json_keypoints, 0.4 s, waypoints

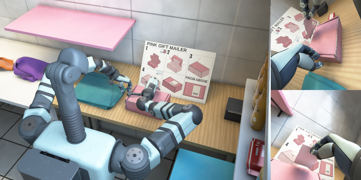R 647 -72 985, 77 26 -58, 64 -28 72, 0, tips 13 33 103, 17 40 105, 4 43 104, -10 43 101. L 624 67 900, -11 -9 -99, -68 73 1, 17, tips 13 -24 104, 17 -54 105, 3 -54 105, -11 -55 102. Base. Camera -438 -436 1920, 70 29 -65, 36 -93 -3
{"right": {"points": [555.1, -103.9, 1054.8, 640.9, -69.4, 977.6, 653.7, -74.9, 992.0], "thumb": [12.6, 33.4, 103.0], "index": [17.4, 40.0, 104.6], "middle": [4.4, 43.3, 103.6], "ring": [-10.1, 43.0, 100.9]}, "left": {"points": [636.7, 77.9, 1018.9, 611.1, 80.8, 900.2, 636.5, 53.5, 899.9], "thumb": [12.6, -24.3, 104.4], "index": [17.5, -54.2, 105.1], "middle": [3.2, -54.1, 105.0], "ring": [-10.7, -54.8, 102.4]}, "base": [0.0, 0.0, 0.000]}

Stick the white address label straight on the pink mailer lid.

{"right": {"points": [552.2, -104.2, 1049.7, 641.9, -69.4, 977.2, 653.9, -75.4, 992.0], "thumb": [15.5, 47.3, 97.0], "index": [15.5, 26.8, 98.6], "middle": [4.2, 38.9, 101.1], "ring": [-10.1, 42.7, 100.9]}, "left": {"points": [636.8, 78.4, 1018.7, 611.4, 81.2, 900.0, 636.5, 54.2, 899.7], "thumb": [12.5, -23.9, 104.5], "index": [17.5, -54.6, 105.2], "middle": [3.2, -54.0, 105.5], "ring": [-10.7, -55.1, 102.4]}, "base": [0.1, 0.1, 0.000]}
